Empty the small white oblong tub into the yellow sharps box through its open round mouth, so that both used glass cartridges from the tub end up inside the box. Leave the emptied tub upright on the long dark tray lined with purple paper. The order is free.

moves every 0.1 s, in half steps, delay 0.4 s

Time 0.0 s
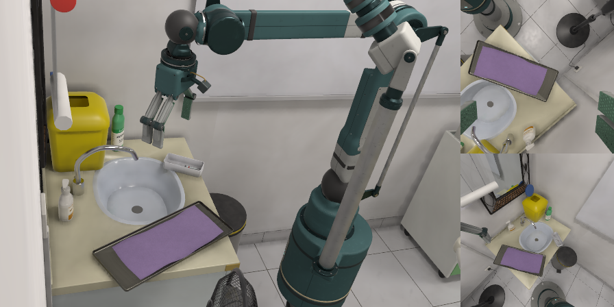C534 R489691548500600500456500410164e642609602

hold
R501506510500504500500
R500516526500512500500
R500526542502522502500
R501534554502528502500
R502540564502530502500
R500544568504534502495
R502546570504536502500
R499546572504536502496
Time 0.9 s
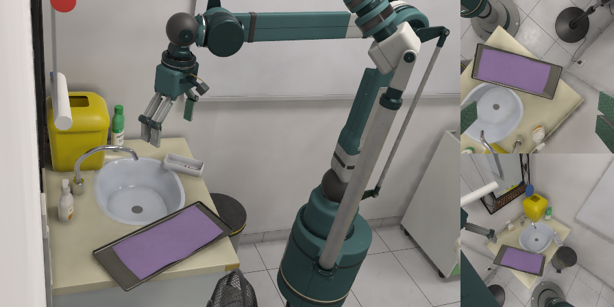C534 R489695555499600500445500416164e644609602

R499546572506534503500
R500546570506534503495
R501544572506536503500
R501544572506536501496
R499544572508536501500
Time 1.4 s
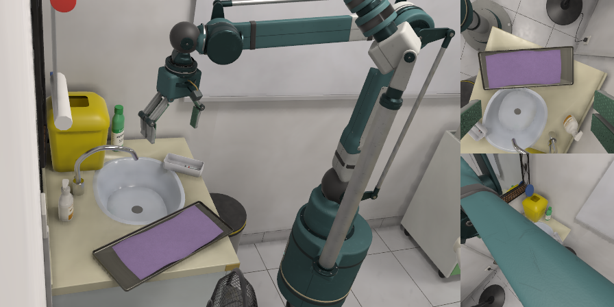C534 R490710576498600502419499441155e648609603

R499546572508534501495
R501546572506534501500
R499544572506536501495
R501544572508536501500
R501546572508536501496
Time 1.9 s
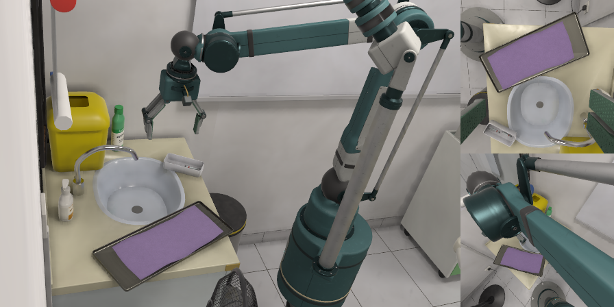C534 R490721594498600506405500470142e648609602

R499546572506536499500
R499546572506534499495
R499546572506534499500
R500544570506536499495
R500546570508536499500
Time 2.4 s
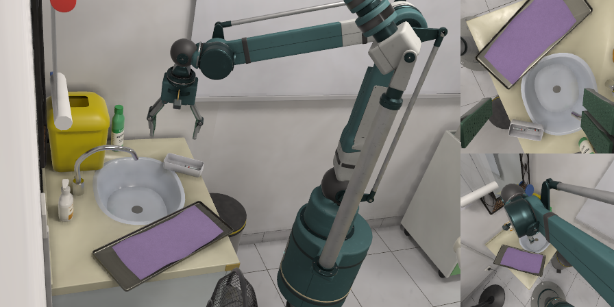C534 R491735617501600509400500508131e642609602

R502546570508536499496
R502546570506536499500
R500546568506534499495
R500546568506534497500
R500546568504536496496
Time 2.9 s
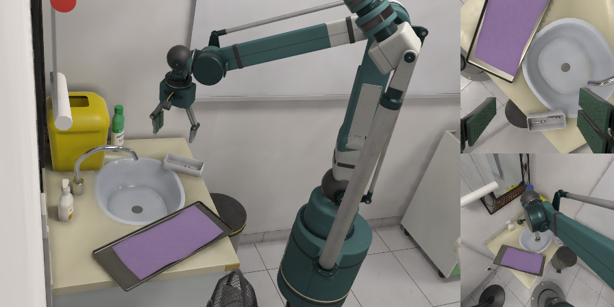C534 R491748636505599512409500541117e631609604

R500546570504536496500
R500546568506534497500
R500546568506534497500
R502546570504536498500
R499546572504536498500
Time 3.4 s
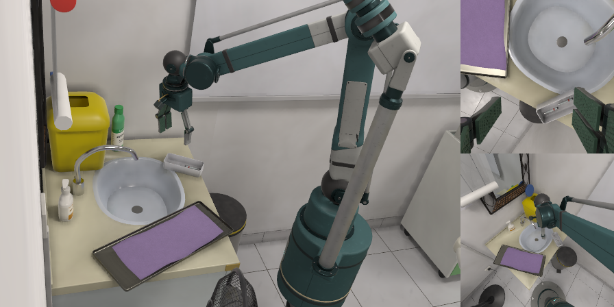C534 R492760654511599511426501567108e620611608

R500546570504534496500
R500546568505534494500
R500546570504536496500
R500546566504536496500
R502548560502534496500
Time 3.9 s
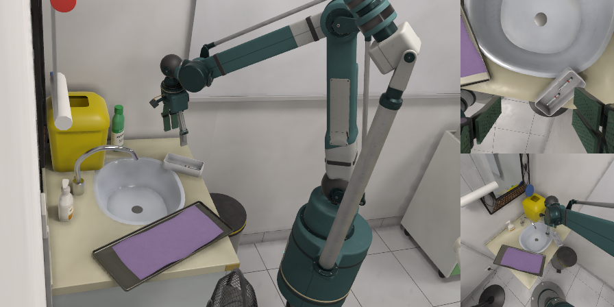C534 R492775675518598508456501590108e601616619

R503552553502534496500
R508552547502534496500
R507552535502534496500
R508550525502532496500
R509546515502526498500
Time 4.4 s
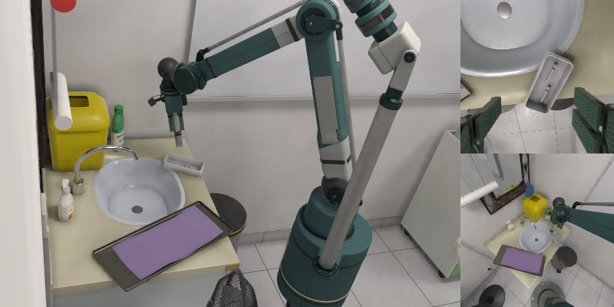C534 R493787691523597502486501599108e590621629

R509538507500520498500
R506524503500514498500
hold
hold
R500500500
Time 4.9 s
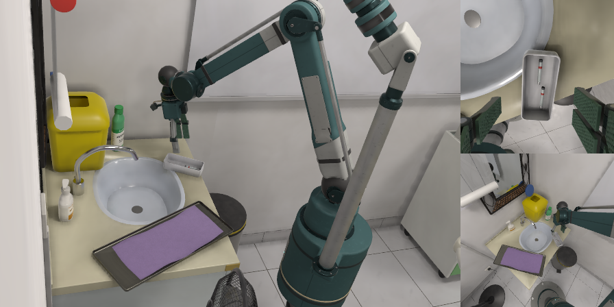C534 R495801699525597496516500599108e580628640

hold
R504514500
R508534501
R512552501500498502500
R514562499
R514562497
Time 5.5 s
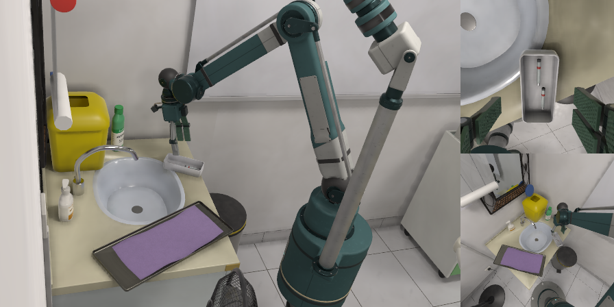C534 R496803699526597495520500598108e578630642

R510556499
R510544499
R508534499
R504520498
hold
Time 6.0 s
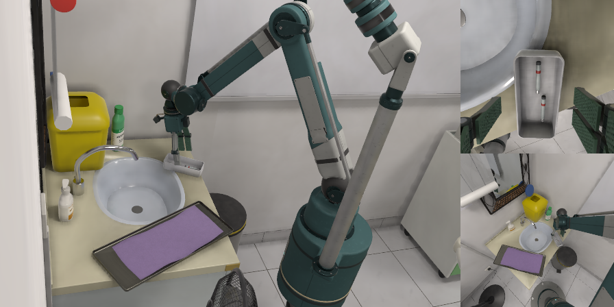C534 R500819699525597495520500598108e570636647

R500500500
R500500500500500500460
R500500500500500500460
R500500500500500500460
hold
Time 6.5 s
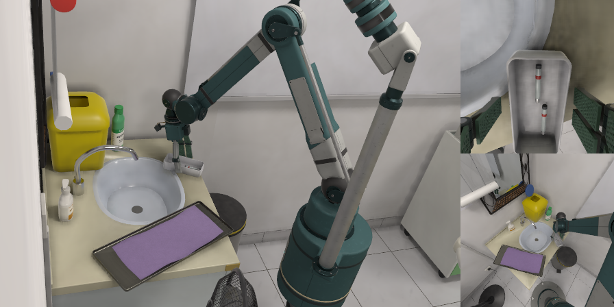C534 R501825698525597495520500598108e568638649

R500500500500500500460
R500500500500500500460
R500500500500500500490
R500500500500500500490
R500500500500500500490
hold
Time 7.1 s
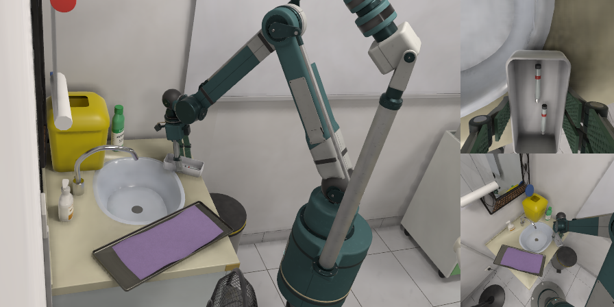C534 R501825698525597495520500598074e568638649

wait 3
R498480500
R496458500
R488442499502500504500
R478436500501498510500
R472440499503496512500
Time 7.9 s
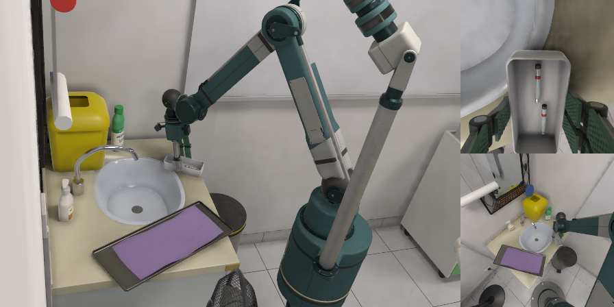C534 R501825698525597495520500598074e569637648

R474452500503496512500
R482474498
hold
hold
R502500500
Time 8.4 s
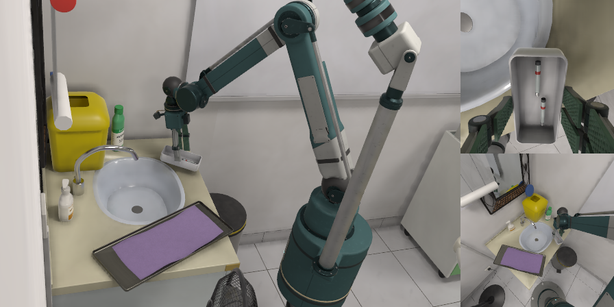C534 R496809698519598496518500598075e579629641

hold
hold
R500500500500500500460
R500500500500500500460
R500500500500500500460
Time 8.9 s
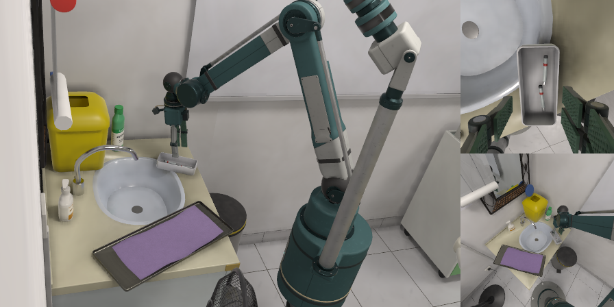C534 R494807698517599497517500598076e579629641

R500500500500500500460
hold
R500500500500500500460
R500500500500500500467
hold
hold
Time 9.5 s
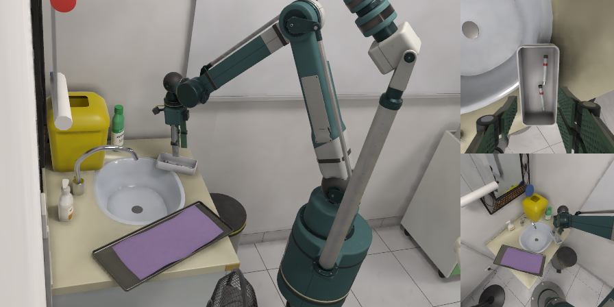C534 R494807698517599497517500598044e579629641

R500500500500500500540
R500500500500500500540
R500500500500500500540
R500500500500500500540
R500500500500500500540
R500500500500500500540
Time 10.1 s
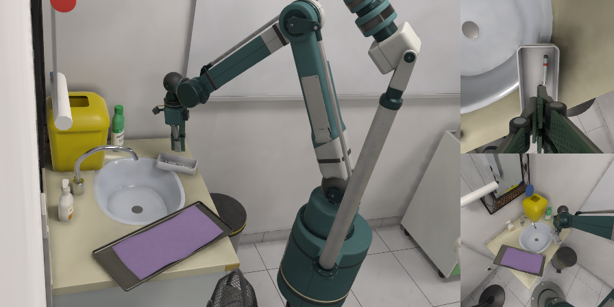C534 R494807698517599497517500598000e579629641

R500500500500500500540
R500500500500500500540
R500500500500500500525
hold
hold
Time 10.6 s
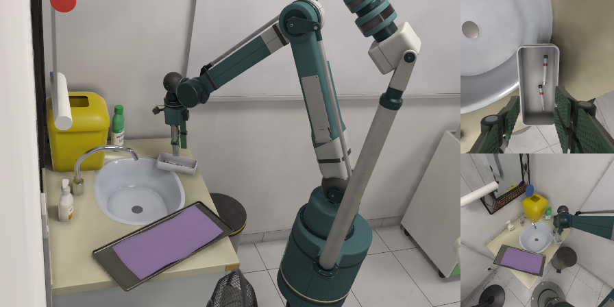C534 R494807698517599497517500598072e579629641

hold
R500524502499496494500
R500550502497494486500
R496564504499494486500
R498564502499496492500
R498554502
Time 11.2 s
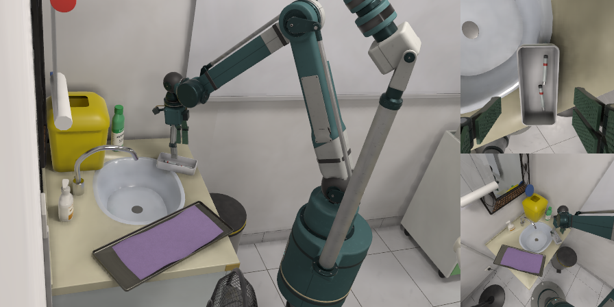C534 R494807698517599497517500598108e579629641

R498540502500500498500
R500520500
hold
hold
R500500500500500500460
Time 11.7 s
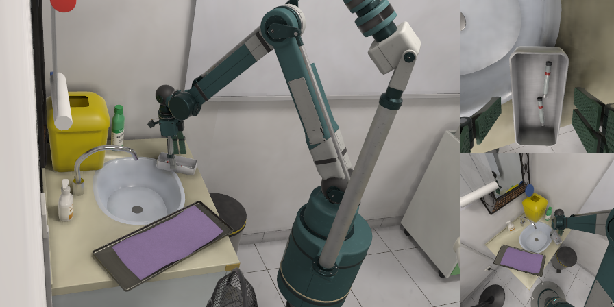C534 R494823699525597496513500599108e565640648

R500500500500500500460
R500500500500500500460
hold
R500500500500500500460
R500500500500500500460
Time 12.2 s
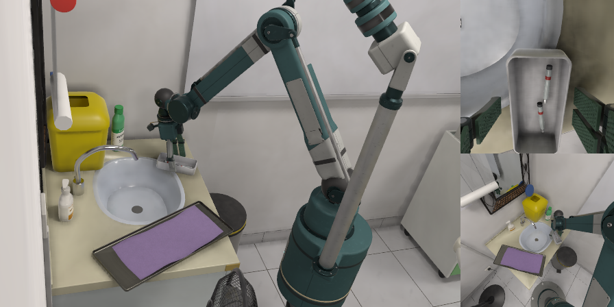C534 R494825699526597497513500599108e564640649

R500500500500500500490
R500500500500500500490
R500500500500500500490
hold
hold
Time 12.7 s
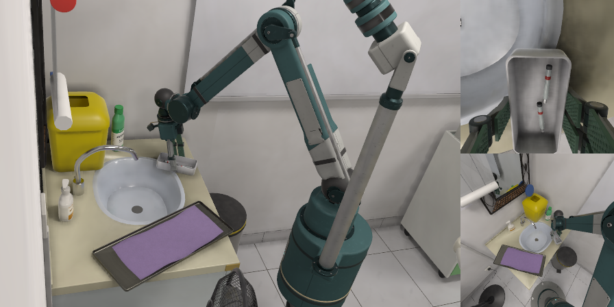C534 R494825699526597497513500599074e564640649

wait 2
R498478500500500502500
R494458499
R488442499501500506500
R478438500501498510500
R476440498501496512500
R476452498501496512500
R484472499
hold
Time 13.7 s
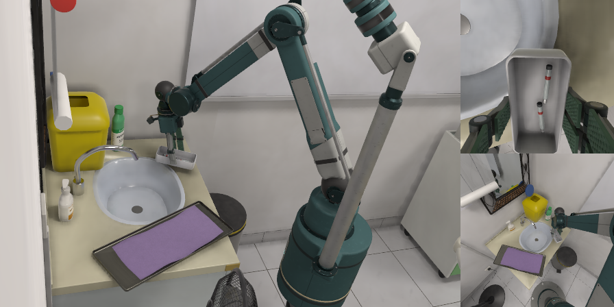C534 R491813699522598497513500599074e571634644

hold
hold
R484480501501498508500
R466460499503496516500
R452444498504494522500
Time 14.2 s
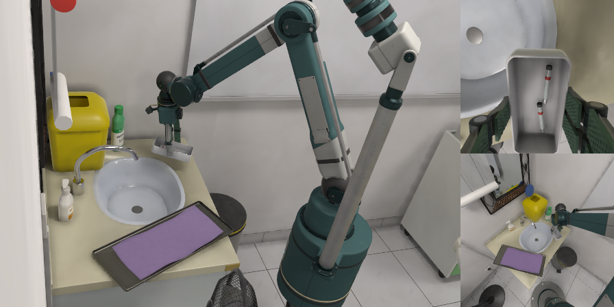C534 R488807699517599498511500599074e576631641

R442434499504492526500
R436424498501492530500
R432422498501490534500
R432422496501490534500
R432420496501492534500
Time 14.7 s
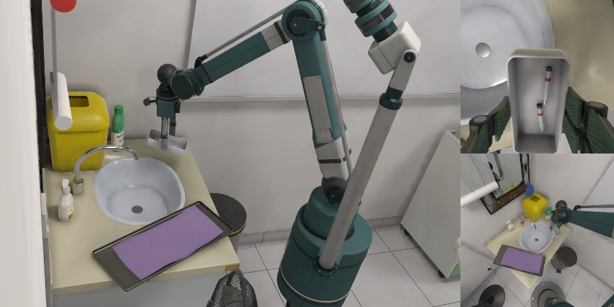C534 R479797699506600500507500600074e581627638

R430420498501492536500
R430422498499490536500
R430422498499490536500
R430420498497490536500
R430420498497490536500
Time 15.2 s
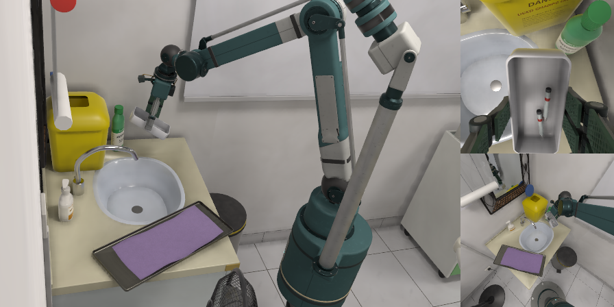C534 R459773698476597500498500600074e595619630

R430422500497492536500
R430420498497492536500
R430422498495492536500
R424428495495490536500
R420434495495490538500
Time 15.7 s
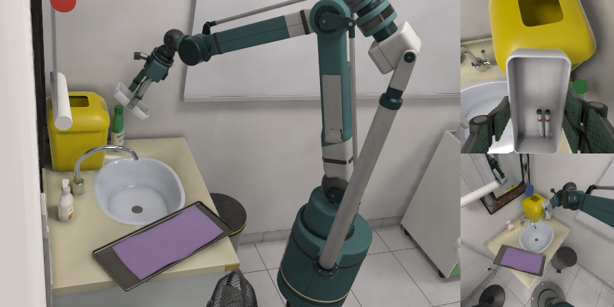C534 R441753697452587495489500599074e600617628

R414448494492490539500
R412464494490490541500
R408486494490490539500
R408502492491490537500
R414516492491492533500
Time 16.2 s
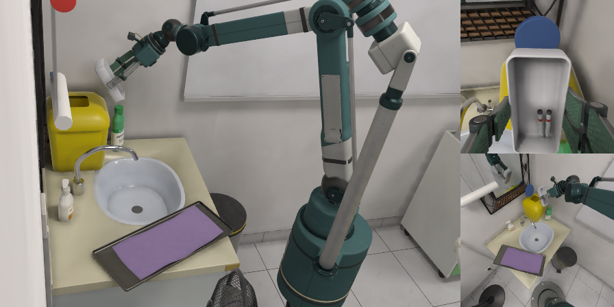C534 R421734696429569486480500598074e599618629

R426520493491492529500
R442520495494494524500
R456520496495496516500
R478510496497498508500
hold
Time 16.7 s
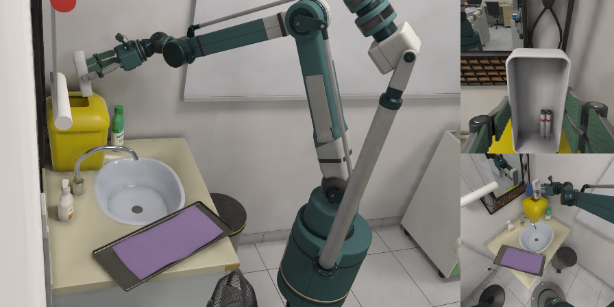C534 R395733694412540474471500596074e580628641

hold
hold
R502504496497500510500
R505510494492500517500
R504512496490500525500
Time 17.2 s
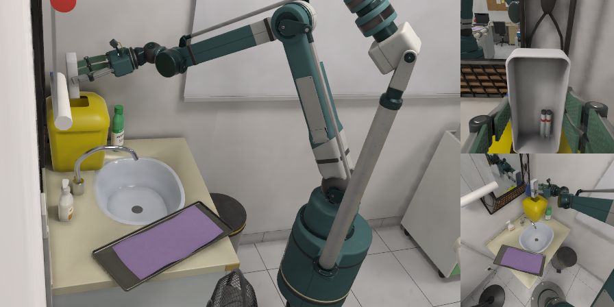C534 R389736694410532471469499595074e574633644

R504512498489498529500
R506514501489498531500
R508516503491498531500
R514514505491498531500
R520512506489498531500
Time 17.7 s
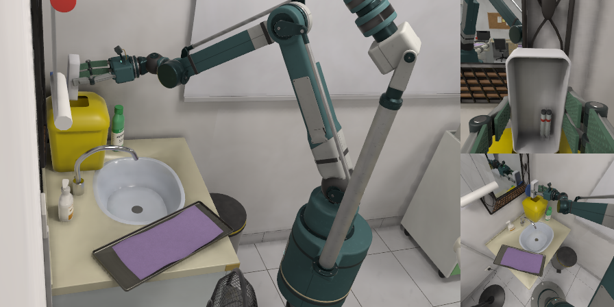C534 R390738693406514470470500595074e570637648

R520510506489498529500
R518508506492500525500
R514508505494500522500
R510506505495498516500
R504504502497498510500
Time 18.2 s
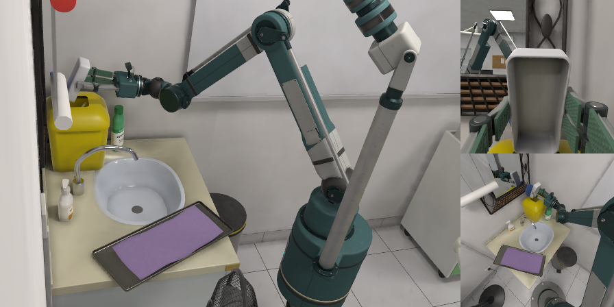C534 R394741694406483470470500595074e559648656

hold
R500500500
hold
hold
hold
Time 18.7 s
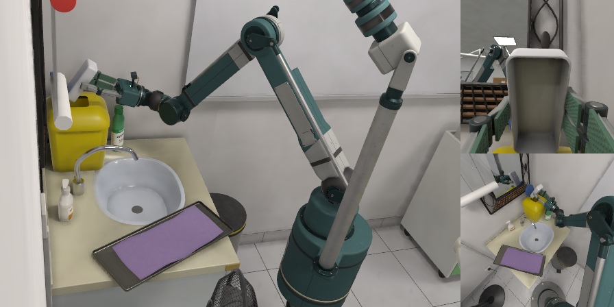C534 R397743695409470470469500595074e554654660

R516492481501498490500
R536482463506496482500
R551472450508496475500
R553474447511494471500
R560474441513492471500
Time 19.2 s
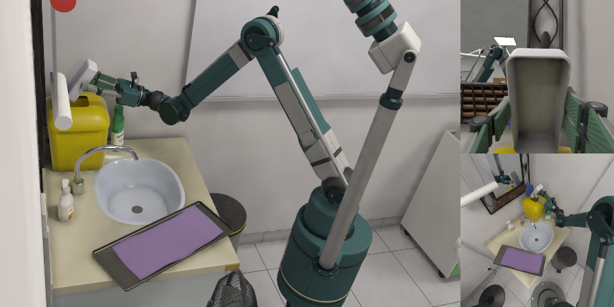C534 R397743694409471470469500595074e554654660

R562476439511492469500
R564478438511490469500
R566484436513490469500
R564490438515490467500
R564496438515490467500
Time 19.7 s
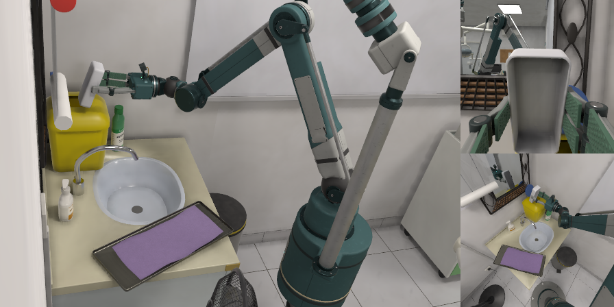C534 R411736680406497465465500594074e573634648

R564504440515492467500
R562512439515492469500
R562518441517490469500
R562524441517490467500
R560532441517490467500
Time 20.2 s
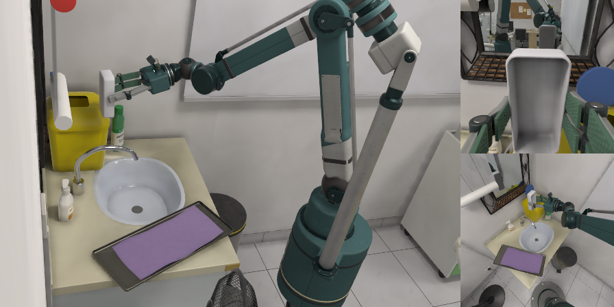C534 R429733662414531460458500591074e599618629

R559538443517492467500
R558544441517492467500
R558548439517490467500
R556554439519490468500
R556558437519490468500
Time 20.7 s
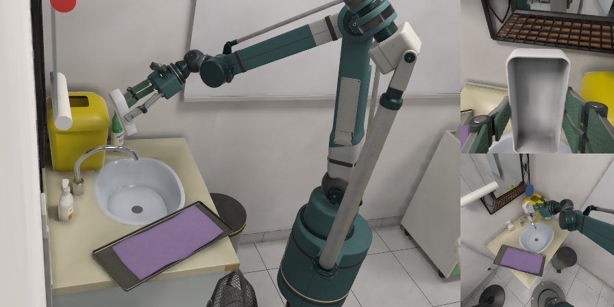C534 R448741644432563462451500587074e620611613

R554562437519490468500
R552566437519490468500
R552568435519490468500
R550568436519490470500
R548568436519490470500
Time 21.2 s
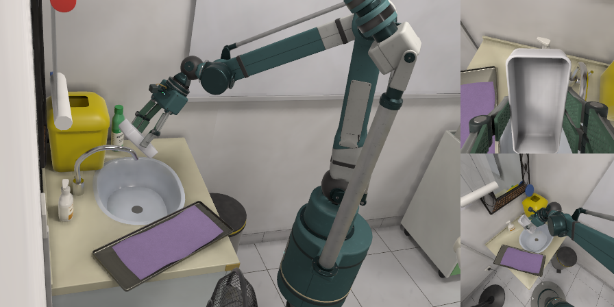C534 R463755629454584471445499584074e625610608

R548568434519490470500
R548568432519490470500
R550566432519492470500
R548568434521492472500
R546572436521490472500
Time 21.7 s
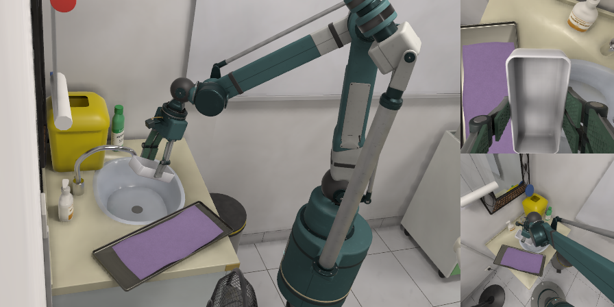C534 R477774611480597486439499579074e621610606

R544576440517492473500
R539580445514494475500
R532580457512494479500
R521578466507496485500
R514572475503498488500
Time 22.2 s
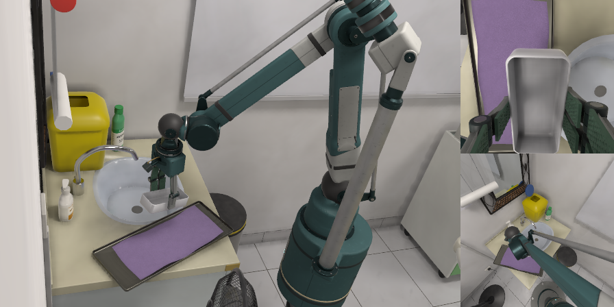C534 R492795593506599508432498574074e600615598

R510564483503498492500
R505554490
R501542494498500496500
R500530496498500498500
R500522498
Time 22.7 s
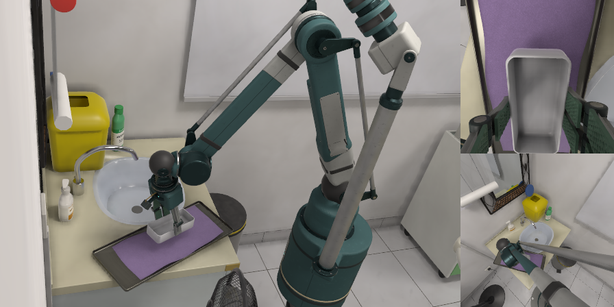C534 R498814585517597518430499571074e582622590

R502514498
hold
R500500500
hold
R500500500500500500534
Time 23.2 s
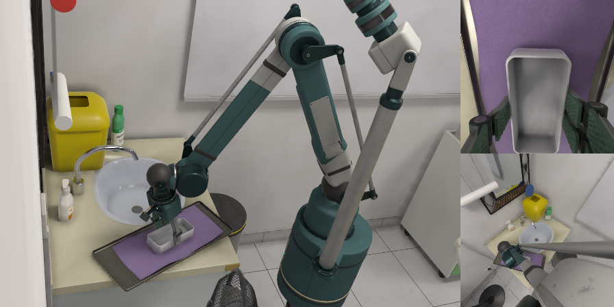C534 R499823584518597518429500571074e571628587

hold
hold
hold
hold
hold
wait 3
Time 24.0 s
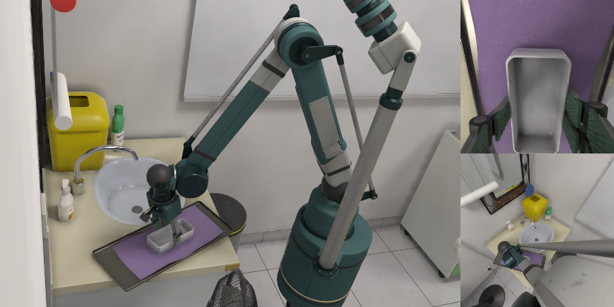C534 R499823584519597518429500571074e570628587

hold
R500500500500500500512
R500482500
R500458500500500500519
R500436500
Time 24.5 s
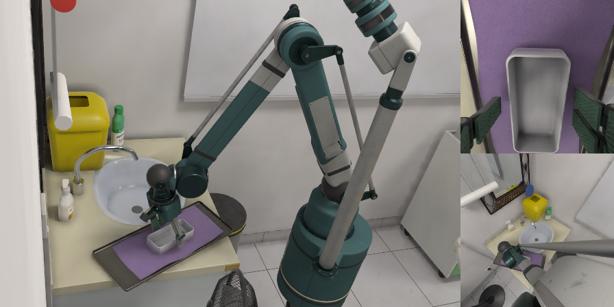C534 R499823584519597518429500571108e570628587

R500424500500500500522
R502420500
R500422500500500500514
R500432500
R500446500
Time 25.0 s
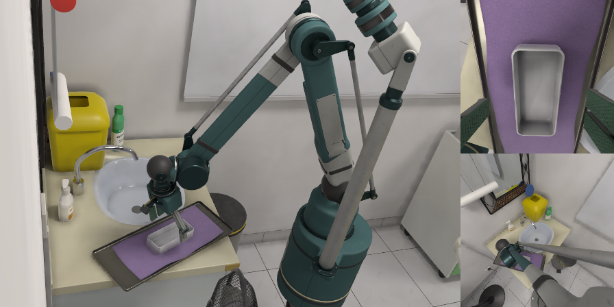C534 R499813584519597518429501571142e578624589

R500468500
hold
R500498500
R500500500
hold
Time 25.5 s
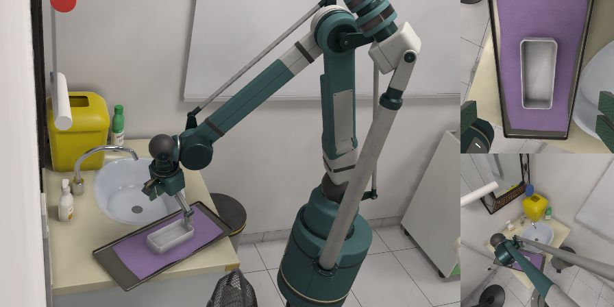C534 R499794584519597517429501571164e596617593

hold
hold
hold
hold
hold
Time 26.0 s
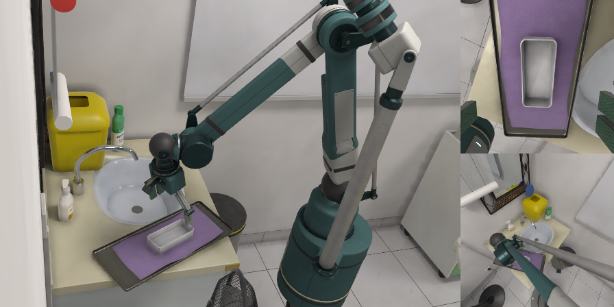C534 R499793584519597518429501571164e596616593

hold
hold
hold
hold
hold
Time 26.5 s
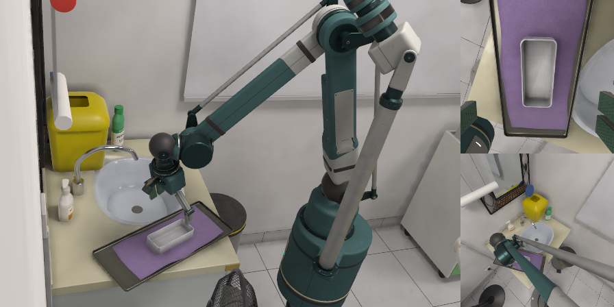C534 R499793584519597518429501571164e596616593

hold
